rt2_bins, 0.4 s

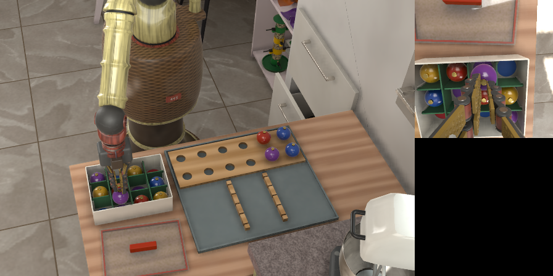R 594 -348 129, 0 0 -100, -19 -98 0, 9. Base. Camera 1717 -640 1557, -61 31 -73, 43 90 3

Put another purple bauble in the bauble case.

0 129 128 93 128 128 128 240 128 128 128
